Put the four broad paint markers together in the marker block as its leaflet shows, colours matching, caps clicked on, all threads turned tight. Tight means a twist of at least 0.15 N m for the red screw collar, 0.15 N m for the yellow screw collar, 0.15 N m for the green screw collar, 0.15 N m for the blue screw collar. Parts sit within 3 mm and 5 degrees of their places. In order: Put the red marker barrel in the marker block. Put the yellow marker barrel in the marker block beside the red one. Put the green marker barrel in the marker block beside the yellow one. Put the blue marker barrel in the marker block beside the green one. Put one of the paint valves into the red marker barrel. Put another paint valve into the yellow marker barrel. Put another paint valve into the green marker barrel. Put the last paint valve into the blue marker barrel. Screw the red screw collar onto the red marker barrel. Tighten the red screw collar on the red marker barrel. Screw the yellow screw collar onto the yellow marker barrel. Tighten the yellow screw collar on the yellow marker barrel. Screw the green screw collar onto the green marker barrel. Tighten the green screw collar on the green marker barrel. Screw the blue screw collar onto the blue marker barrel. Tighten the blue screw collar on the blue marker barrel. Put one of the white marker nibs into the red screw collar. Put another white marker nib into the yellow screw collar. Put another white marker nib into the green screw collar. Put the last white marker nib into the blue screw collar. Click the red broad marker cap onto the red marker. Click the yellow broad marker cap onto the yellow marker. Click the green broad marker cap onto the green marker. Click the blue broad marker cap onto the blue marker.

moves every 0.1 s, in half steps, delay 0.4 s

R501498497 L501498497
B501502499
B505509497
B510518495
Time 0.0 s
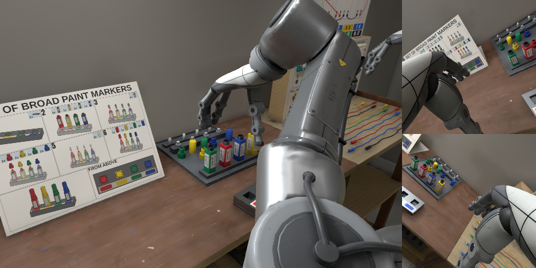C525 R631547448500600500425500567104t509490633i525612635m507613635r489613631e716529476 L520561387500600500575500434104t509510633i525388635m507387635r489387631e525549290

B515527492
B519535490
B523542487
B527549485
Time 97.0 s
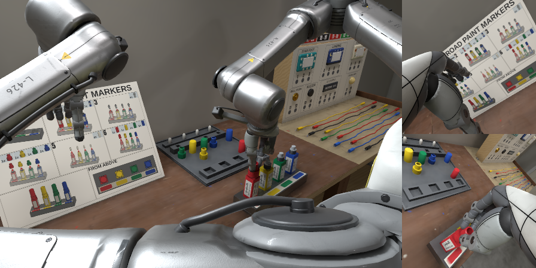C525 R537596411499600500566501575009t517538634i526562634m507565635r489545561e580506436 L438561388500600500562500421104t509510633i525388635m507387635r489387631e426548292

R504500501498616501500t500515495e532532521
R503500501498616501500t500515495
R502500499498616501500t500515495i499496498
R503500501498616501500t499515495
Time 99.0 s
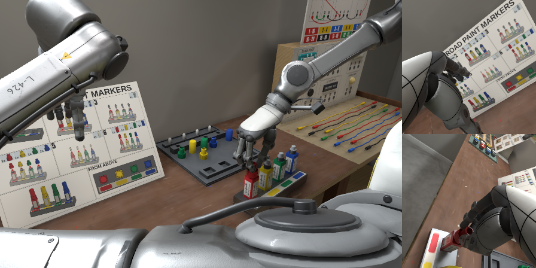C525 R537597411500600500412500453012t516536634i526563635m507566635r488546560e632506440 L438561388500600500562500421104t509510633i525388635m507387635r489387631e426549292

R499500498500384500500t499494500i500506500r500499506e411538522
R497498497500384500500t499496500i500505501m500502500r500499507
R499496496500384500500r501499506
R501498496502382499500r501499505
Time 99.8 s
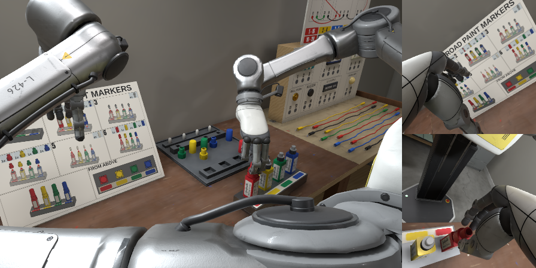C525 R537597411498600500527500404025t515530634i526571636m507571635r489544568e607520446 L438561388500600500562500421104t509510633i525388635m507387635r489387631e426548292

R501498497504384499500e424478474
R501498497502384499500
R504496499502382499500
R502496499504382499500e461450470
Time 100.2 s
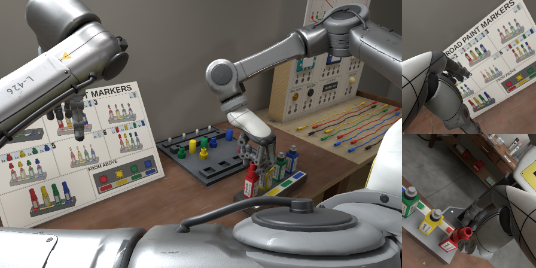C525 R537597411499600499594501465025t515530634i526571636m507571635r489543571e588518442 L438561388500600500562500421104t509510633i525388635m507387635r489387631e426549292

R502498499504384501500e473436469
R502496499502384499500
R504496499502382499500
R504498499503384501500e530464497
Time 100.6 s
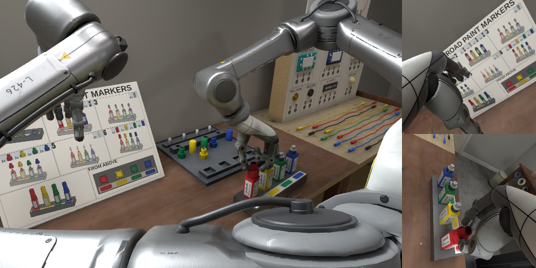C525 R537597411499600499593501536025t515530634i526571636m507571635r489543571e579511437 L438561388500600500562500421104t509510633i525388635m507387635r489387631e426548292

R504498499503384501500e553474508
R504496499503384501500
R502496499501384502500
R502498499501384502500
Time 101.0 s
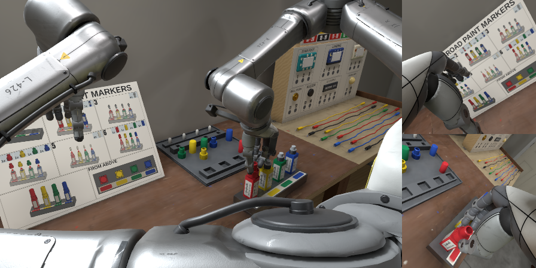C525 R537597411500600499536501593025t515530634i526571636m507571635r489543571e581502435 L438561388500600500562500421104t509510633i525388635m507387635r489387631e426549292

R504498499501384502500e634490512
R504496501501382502500
R504494499501390502500t500502500i500497500m500499500e624490494
R504496501499430504500t501505500i500494500m500496500
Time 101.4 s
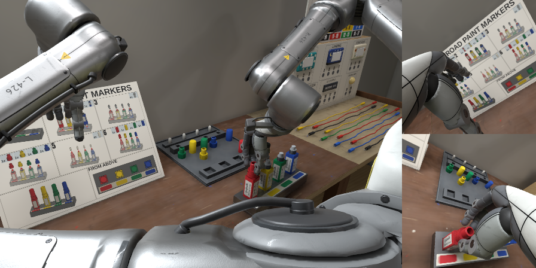C525 R537597410501600500447501585025t515530634i526571636m507571635r489543571e600499438 L438561388500600500562500421104t509510633i525388635m507387635r489387631e426549292

hold
R499498498t501504500i500494500m500495500
Rt501504500i500495500m500495500
Rm500498500
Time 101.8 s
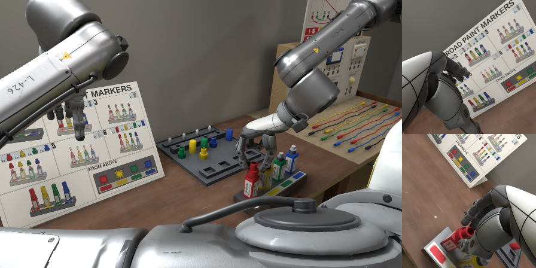C525 R537597411500600501407500538019t516533634i526567636m507569635r489543571e622496438 L439561388500600500562500421104t509510633i525388635m507387635r489387631e426549292

Rt500503499i499498499m500499499
R504500499500502500500t501510497i499496498m500496498r500500497
R502500499t501511496i499495497m500494497
R501498497500504500500t501510496i499495498r500500497
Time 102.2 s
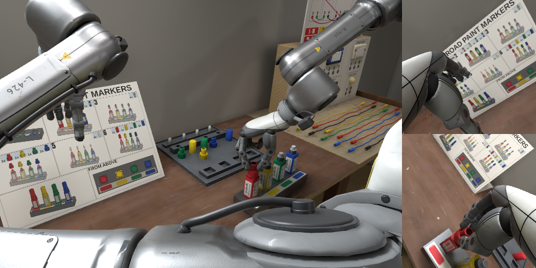C525 R537597411500600500407500538013t516535635i526562636m507566636r489543571e623497438 L438561388500600500562500421104t509510633i525388635m507387635r489387631e426549292

R501498497t501511497m500493497r500500497
R501500497500510500500t501511497r500500497
R501500497499548498500t501511497r500500497e450504508
R501500497499590498500t500511497r500501497
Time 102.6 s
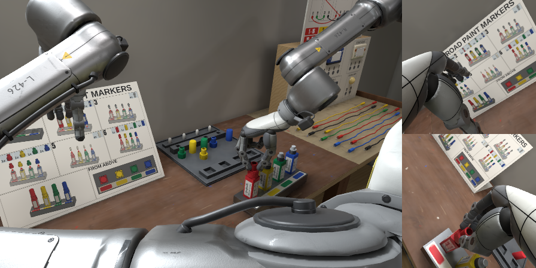C525 R537597411500600500408500540011t516536634i526561635m507567635r489543569e623497438 L438561388500600500562500421104t509510633i525388635m507387635r489387631e426549292

R499500498500612500500t501512497i499495499m499491497r500501497e368510502
R499500498502616499500t501514496r500501497
R501500497501616497500t501516495i499493498m499490496r500501497
R501500497501616496500t501516495e384524484
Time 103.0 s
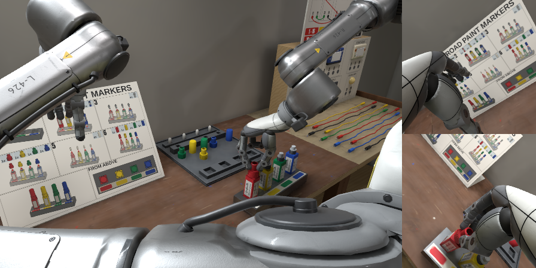C525 R537597411499600499433500574012t516536634i526561635m507567635r489544564e614498439 L439561388500600500562500421104t509510633i525388635m507387635r489387631e426548292

R503500497501616497500t501515495r500501498
R503500497501616497500t501515495r500502499
R501502497499616498500t501515495i498492497e451538499
R502502499497616499500t501515495
